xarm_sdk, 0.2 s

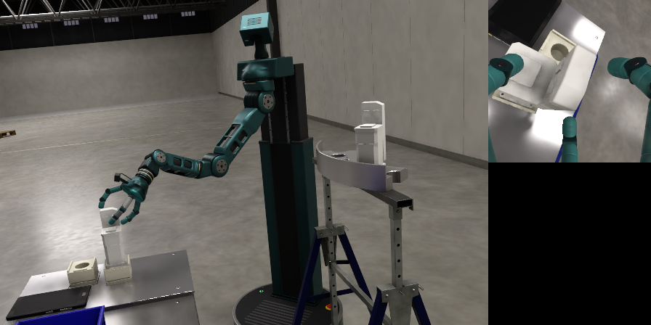R 751 -210 210, 55 -50 -67, -67 -74 0, 94, tips 0 -61 152, 46 26 152, -46 26 152. Camera 1689 1002 665, -80 -56 -21, -55 83 -10
arm.set_servo_cartesian([751.1, -209.7, 209.8, -179.9, -47.8, -42.1])
arm.set_gripper_position(543)
arm.move_thumb(0.0, -60.9, 152.2)
arm.move_index(45.5, 26.3, 152.2)
arm.move_middle(-45.8, 26.5, 152.3)

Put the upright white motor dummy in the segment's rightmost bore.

arm.set_servo_cartesian([754.6, -213.4, 205.7, -179.8, -48.0, -42.0])
arm.set_gripper_position(430)
arm.move_thumb(0.0, -51.9, 152.2)
arm.move_index(34.5, 20.3, 152.2)
arm.move_middle(-34.8, 20.5, 152.3)
